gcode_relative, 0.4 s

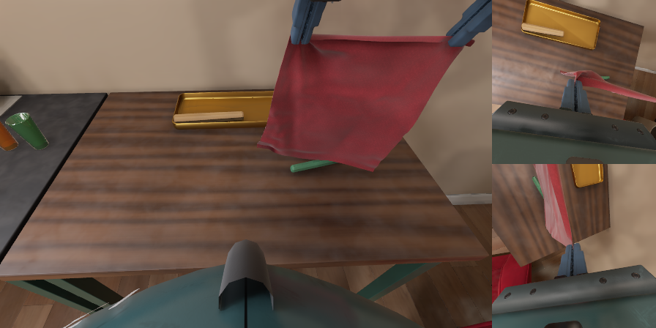R 461 -300 315, 43 1 -90, 90 2 43, 2. L 450 -74 322, 43 2 -90, 4 -100 0, 2. Base. Head 0 48. Camera 108 0 437, 67 0 -74, 0 -100 0

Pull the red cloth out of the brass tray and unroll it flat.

T1 G91 G1 X0.5 Y-0.5 Z1.1 A0.0 B0.0 C0.0 S3.7
T2 G91 G1 X0.0 Y0.0 Z0.0 A0.0 B0.0 C0.0 S5.2
